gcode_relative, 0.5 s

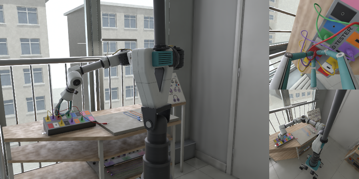R 708 129 103, 53 16 -84, -84 27 -48, 6, tips 0 -7 198, 12 8 199, -7 1 199. Base. Camera -627 870 533, 65 -74 -18, -75 -66 -1

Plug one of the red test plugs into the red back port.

G91 G1 X-0.6 Y2.1 Z4.3 A0.0 B0.0 C0.0 S4.2
M100 (thumb) 0.0 -2.8 1.6
M100 (index) 3.2 1.8 1.0
M100 (middle) -3.2 1.7 1.8
